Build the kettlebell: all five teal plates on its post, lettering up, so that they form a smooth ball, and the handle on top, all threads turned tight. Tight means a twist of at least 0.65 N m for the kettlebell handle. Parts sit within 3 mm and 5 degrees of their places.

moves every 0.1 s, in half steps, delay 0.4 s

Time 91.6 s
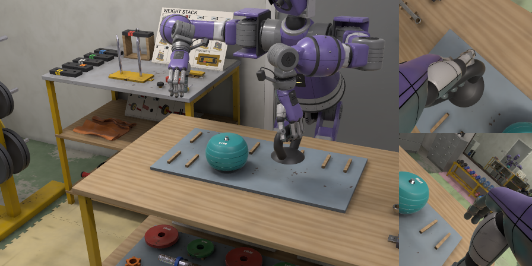C526 R483660657497597478485478404080t515499624i521594625m504595625r488595621e471633764 L550666590460585535436447556000t564404579i523419605m505415611r487421606e623621617

L430482547497524497500
L430490547497524497500
L432492546497522497500t495498500
L442494540497518497500t494497500r500503498
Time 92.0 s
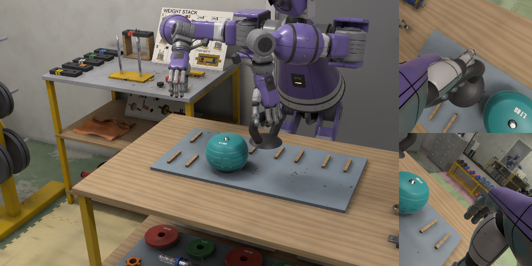C526 R483661657497597478485478404080t515499624i521594625m504595625r488595621e471633764 L535658600466585541446447565000t564404579i523420604m505415611r487422606e610616621

L453496534497516497500t496499500
L465496524496512498500t500501501
L473496520496510498500t500501501
L479496515496508498500t502502501i500503499
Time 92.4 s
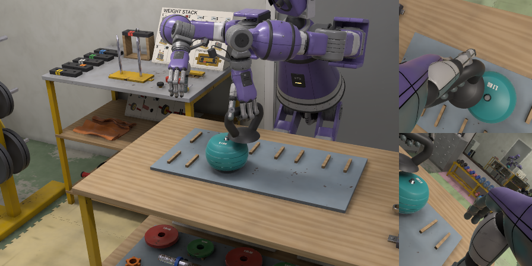C526 R483661657497597478485478404080t515499624i521594625m504595625r488595621e471633764 L521658610474585546457447573000t564403580i523420605m505415611r487422606e596616626

L480498514496506498500t502502500i500502499e477490519
L483498511496506498500t502502500
L489496509r501503499
L497494505
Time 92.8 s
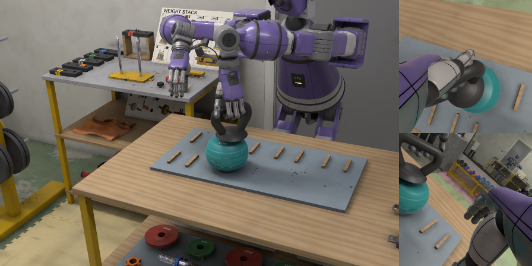C526 R483661657497597478485478404080t515499624i521594625m504595625r488595621e471633764 L514659615478585548464447577000t563403580i523420605m505415611r487422605e588617631

hold
Lt500499500
Li499503498
Lr500503499
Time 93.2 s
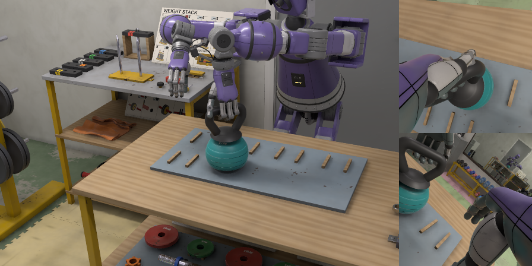C526 R483661657497597478485478404080t515499624i521594625m504595625r488595621e471633764 L510660617479585549467447578000t565405580i523420605m505415611r487421606e584616634

Lt499499500
hold
R501498504
hold
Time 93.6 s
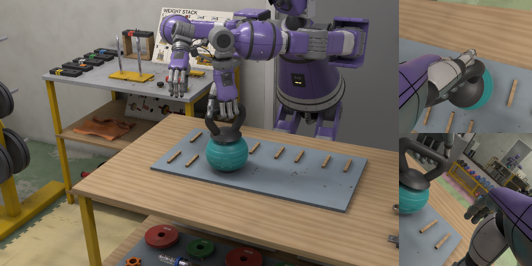C526 R483661657497597478485478404080t515499624i521594625m504595625r488595621e471633764 L510660617479585549467447578000t565405580i523419605m505415611r487421606e584616634

Lr500504498
Lt500501500
hold
Lt499500500i500504498
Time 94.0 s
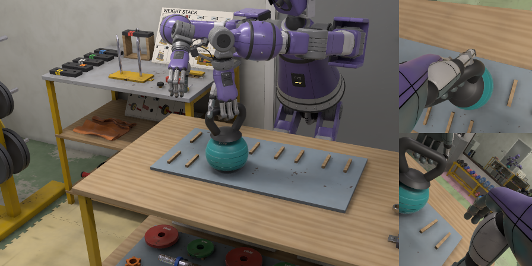C526 R483660658497597478485478404080t515499624i521594625m504595625r488595621e471633764 L510660617479585549467447578000t565404580i523419605m505415611r487421606e585616634

hold
L502494499
L502496499t500500501i500503498
L503496500
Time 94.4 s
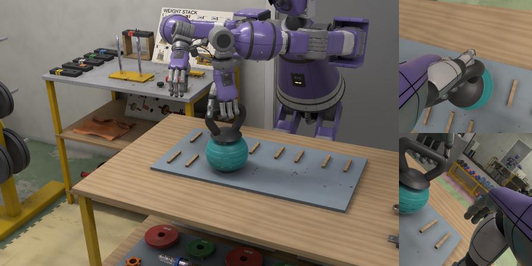C526 R483660658497597478485478404080t515499624i521594625m504595625r488595621e471633764 L510660617479585549467447578000t564405580i523419605m505415611r486421606e585616634

L503494500
L504494499t499500500r501503498
hold
hold
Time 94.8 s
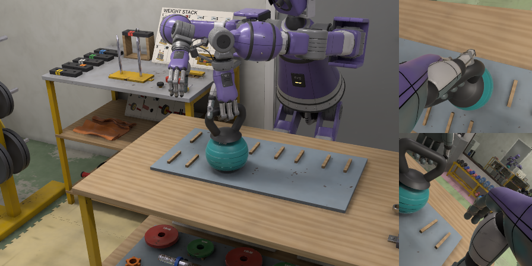C526 R483660658497597478485478404080t515499624i521594625m504595625r488595621e471633764 L510660617479585549467447578000t565405580i523419605m505415611r486422606e584617634

L503494500
hold
L503496500
L503496500
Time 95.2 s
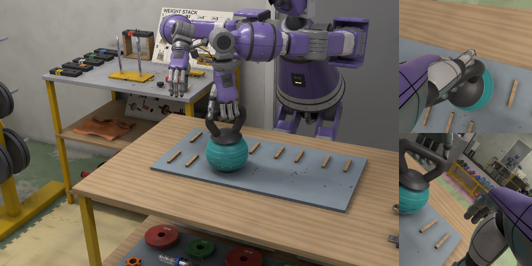C526 R483660658497597478485478404080t515499624i521594625m504595625r488595621e471633764 L510661617479585549467447578000t565405580i523419605m505415611r487421605e585617633

L503496500t499499500r500504499
Li500504498
hold
hold
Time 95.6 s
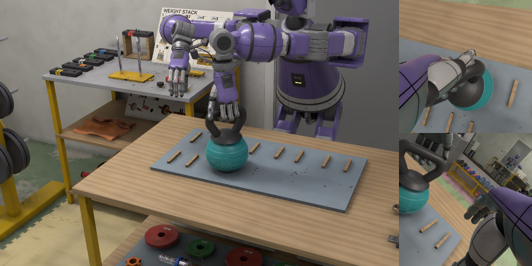C526 R483660658497597478485478404080t515499624i521594625m504595625r488595621e471633764 L510662617479585549467447578000t564405580i523419605m505415611r487421605e585617633

L501504502
L502514499
L508524485
R502498499 L514528470i500501499r501500500
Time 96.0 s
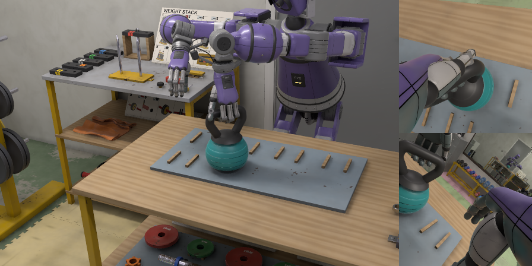C526 R483660658497597478485478404080t515499624i521594625m504595625r488595621e471633764 L511662617479585549467447578000t564404580i523420605m505415611r487422606e585618633

R507488489500498500500 L520508458i500498501r500498501
R515474480497496500500 L523476452i500497502r500497501
R529456466494492502500 L532446460t500501500
R540444451491490502500 L547434472i500498501
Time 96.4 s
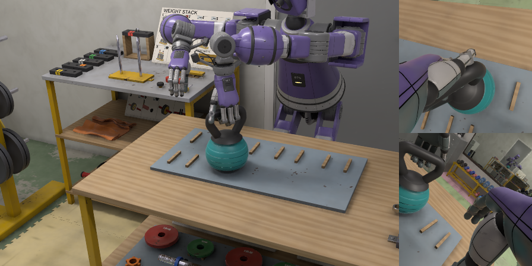C526 R483660658497597478485477404080t515499624i521594625m504595625r488595621e471633764 L512665615479586547466448579000t565404579i523423603m505415611r487425604e585619632

R550442438490488500500 L570444478
R556448430490486500500e489474424 L590464483t501500500e595474458
R562462425488484502500e491474424 L601486484
R565474422487484500500e496482420 L607498484
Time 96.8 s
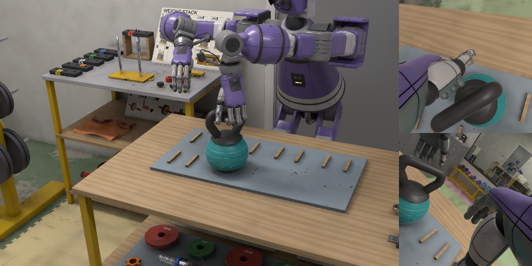C526 R487654653497597475489475404080t515499624i521594625m504595625r488595621e470632760 L517659607480586547466448579000t563404580i523420605m505415611r487422605e587618631

R567490418486482499500e499494418 L608506483
R566498417486482499500e503498419 L607510484
R566500417486482499500 L607510484
R563502419486484499500 L605512486
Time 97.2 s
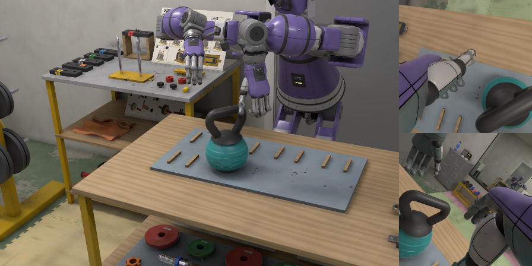C526 R499644638500595468499468405080t515499624i521594625m504595625r488595621e467627744 L536652603479586547466449579000t565405580i523419605m505415611r487422605e605612624

R556508427486486499500 L602518485
R548516439489488499500 L601524484
R530530464493492498500 L592530486e583518509
R513544484 L579532489
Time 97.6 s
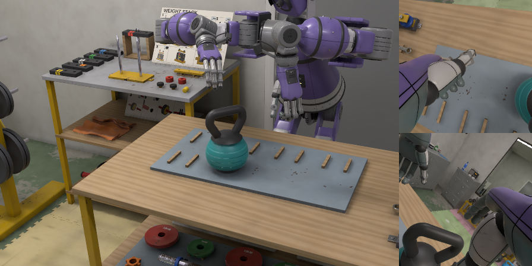C526 R513643620505591460511459409080t515499624i521594625m504595625r488595621e468626726 L558654600479586547466449579000t565404580i523419605m505415611r487422605e628614618

R500546497 L553524495
R500540500 L530518496
R500524500 L515510496
R500510500
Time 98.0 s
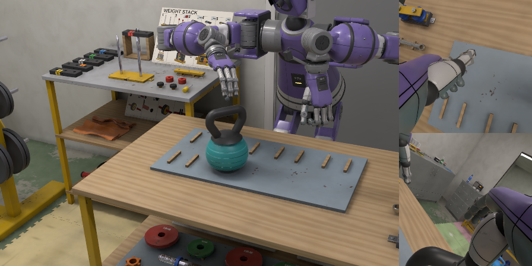C526 R521648609509589455517454413080t515499624i521594625m504595625r488595621e471629714 L578660596479586547466448579000t565404580i523419605m505415611r487422605e647619619

hold
hold
hold
hold
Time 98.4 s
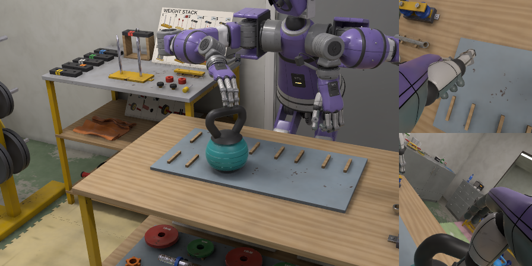C526 R521655609509588454517453413080t515499624i521594625m504595625r488595621e470633714 L584663596480586547466448579000t565404580i523419605m505415611r487422605e654621621

hold
R499500498
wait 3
R515500493
R531500484
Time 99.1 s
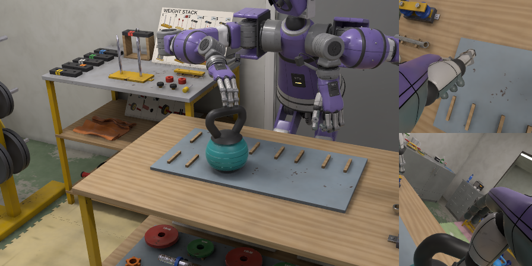C526 R521655609509588454517453413080t515499624i521594625m504595625r488595621e470634714 L584663596480586547466448579000t565404580i523419605m505415611r487422605e654621620

R542500466e517492455
R538500448e524492444
R515498428
R487500415t501506501
R444500429t500507501
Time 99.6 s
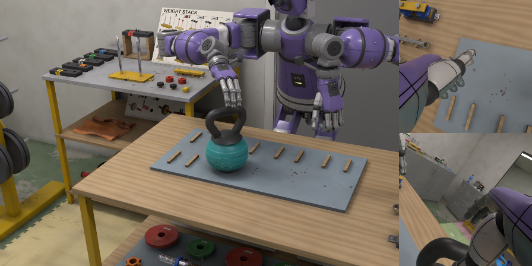C526 R524655608509588454517453413080t515499624i521594625m504595625r488595621e471634711 L584663596480586547466448579000t565404580i523419605m505415611r487422605e654621620

R410500460t498508501 L500500500
R403500518t495508501
R415504563498500501500t491503500
R467508592t489496499
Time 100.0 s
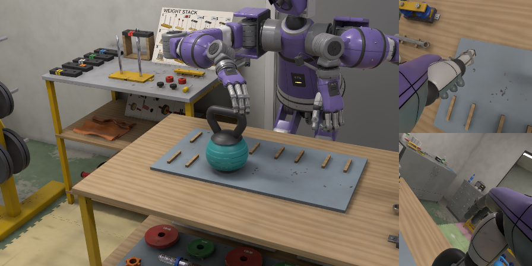C526 R528655595510589455517454413085t517494624i521594625m504595625r488595621e477632700 L584663596480586547466449579000t565404580i523419605m505415611r487422605e654621621

R524508595t492492499
R574504558t497491499
R595502512t501491499
R582502455t506493499e530496423
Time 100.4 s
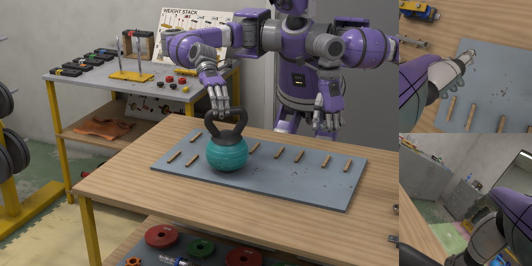C526 R512654595509588454516453413070t518509625i521594625m504595625r488595621e473632706 L584663595480586547466448579000t565404580i523419605m505415611r487422605e655621621

R553500417t510497501
R497498406t510503501
R448498418t506506501
R409500469t502508501
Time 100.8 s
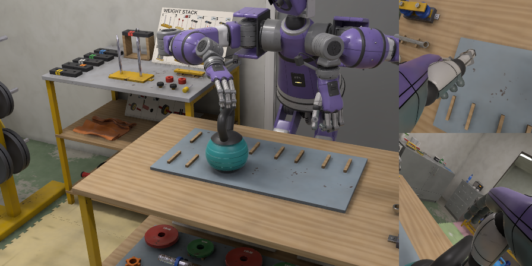C526 R522655607509588454517453413081t505499623i521594625m504595625r488595621e471634712 L584663596480586547466448579000t565404580i523419605m505415611r487422605e654621621

R400500518t496507501
R423504567t493502501
R464508595t490494500
R527508589t490490499
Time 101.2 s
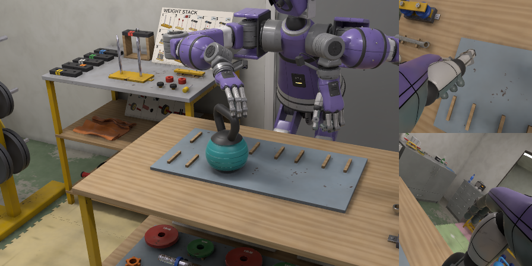C526 R524655591510589455517454413085t521494623i521594625m504595625r488595621e477632698 L584663596480586547466448579000t565404580i523419605m505415611r487422605e654621621

R576504557t493491498
R595502502t498495499e515498459
R587502454t505495499
R546500418t509500501
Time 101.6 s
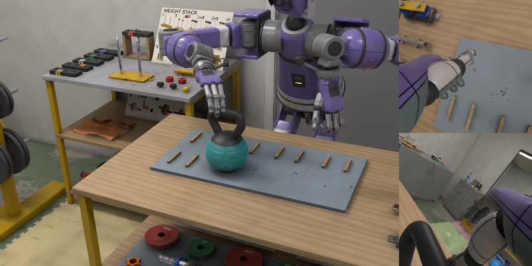C526 R511655603509588454516453413075t517504625i521594625m504595625r488595621e470633714 L583663596480586547466448579000t565404580i523419605m505415611r487422605e654621620

R496500402t509505501
R442498426t506507501
R408498470t500508501
R405500527t497506501
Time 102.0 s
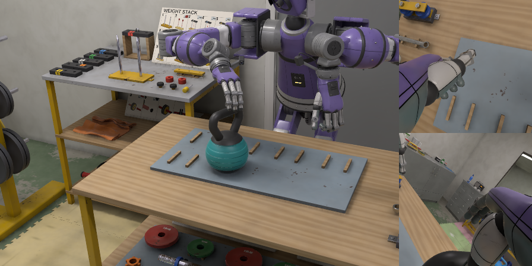C526 R526656604509588454517453413086t507493623i521594625m504595625r488595621e473633707 L584663596480586547466449579000t565404580i523419605m505415611r487422605e654621621

R424504571t492501500
R477510594t490493499
R533510590t491490499
R581504550t494491499e498502507
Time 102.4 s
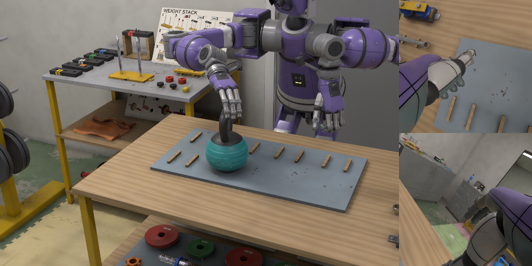C526 R520655590510588454517453413078t526501624i521594625m504595625r488595621e477632700 L584663596480586547466448579000t565404580i523419605m505415611r487422605e655621621

R597502500t498493499
R580500449t503495500
R545500413t508500501
R487498407t508504501
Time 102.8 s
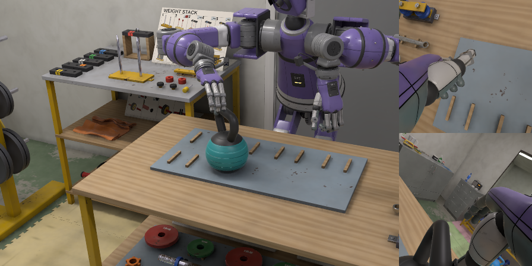C526 R513656606509588454517453413076t513504624i521594625m504595625r488595621e470633715 L583663596480586547466448579000t565404580i523419605m505415611r487422605e654621620

R439500426t505508502
R407500476t501508501
R401500525t494508501
R424504565e463496580
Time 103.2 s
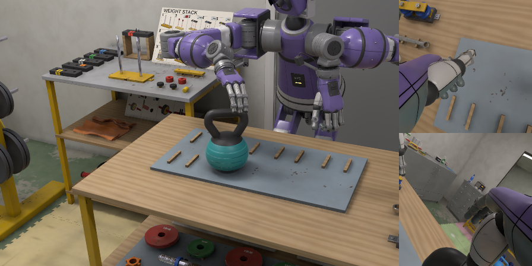C526 R528656599509589455517454413089t512490623i521594625m504595625r488595621e475633702 L584663596480586547466449579000t565404580i523419605m505415611r487422605e654621621

R467508585t489494499
R511504579t493493499
R539502559t496494499
R548502533t499494499
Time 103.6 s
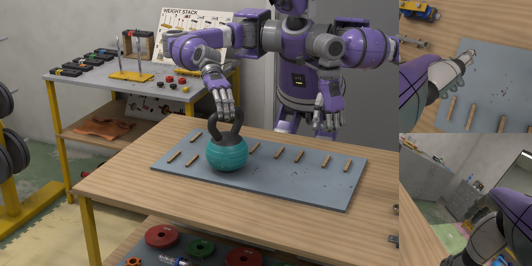C526 R515655592510588454516453413072t524507625i521594625m504595625r488595621e475632703 L584663595480586547466448579000t565404580i523419605m505415611r487422605e655621621

R548500517t503494499
R538500505t505496500
R528500500t507497500
R513504500511500501500t508499501
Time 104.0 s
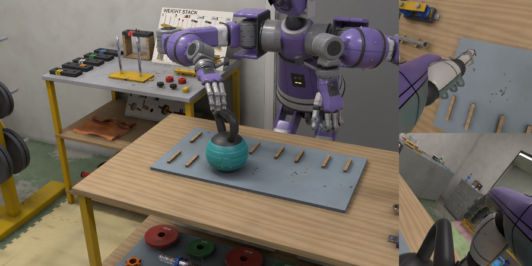C526 R513656607509588454517453413076t509503624i521594625m504595625r488595621e470632716 L584663596480586547466448579000t565404580i523419605m505415611r487422605e654621621

R502506499522500505500t507500501
R497510497532500507500t506502501
R497512497538500508500
R501514494540500508500t503503500
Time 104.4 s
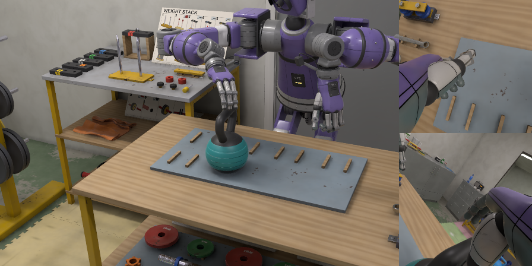C526 R521656609509588454517453413083t510497623i521594625m504595625r488595621e470633714 L584663596480586547466448579000t565404580i523419605m505415611r487422605e654621621

R499514493538500508500
R501512492535500508500t501502500
R501510494528500505500
R502506496517500504500t500502500
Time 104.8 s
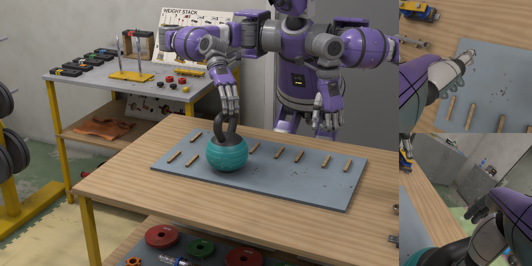C526 R521659609506596473519473406082t516497624i521594625m504595625r488595621e473628708 L584663596480586547466449579000t565404580i523419605m505415611r487422605e654621621

Rt499502500
Rt499502501
Rt499502501
R500500500500504500500
